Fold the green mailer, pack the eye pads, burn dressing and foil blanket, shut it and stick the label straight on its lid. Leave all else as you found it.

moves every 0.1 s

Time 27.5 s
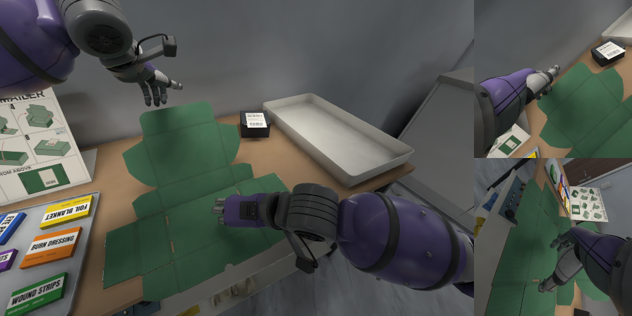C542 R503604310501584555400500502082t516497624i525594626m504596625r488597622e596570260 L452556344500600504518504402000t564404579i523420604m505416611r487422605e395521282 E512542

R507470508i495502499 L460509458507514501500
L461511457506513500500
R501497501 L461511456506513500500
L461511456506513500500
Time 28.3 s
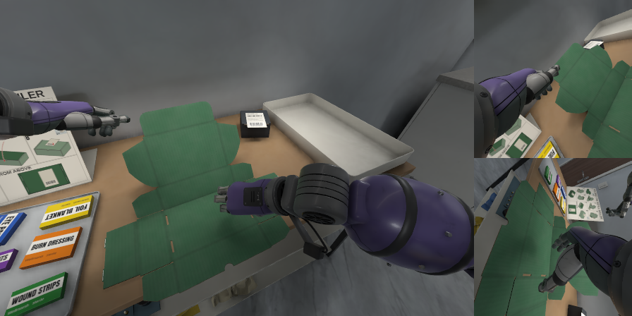C542 R504598312501584555400500502083t515497624i521596625m504596625r488597622e597565262 L430562320502598518492518402000t564404579i523420604m505416611r487422605e375535235 E512542

hold
B499499504
B496497515
B493493531
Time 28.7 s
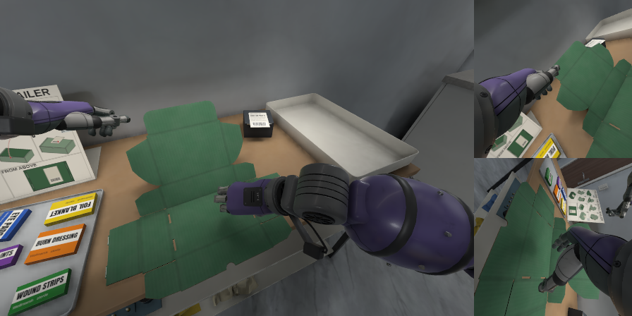C542 R504598311501584554400500502083t515497624i521596625m504596625r488597622e598565261 L430562320502599517492517402000t564404579i523420604m505416611r487422605e375535237 E512542

B490489547
B488487559
L501499499 B486485567
L500500500 B485483573
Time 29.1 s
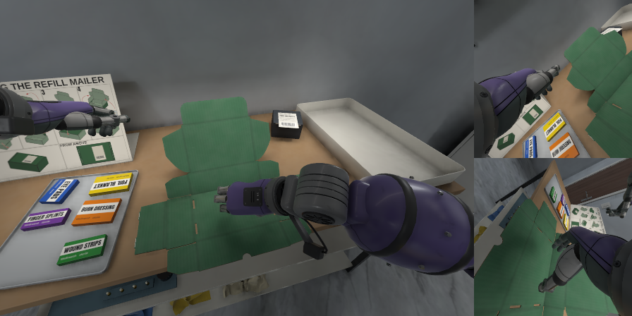C542 R504598312501584554400500502083t515497624i521596625m504596625r488597622e598565260 L430562320502598517492517402000t564404579i523420604m505416611r487422605e375535240 E512542

B485483572
B486485568
B488487561
B491490547
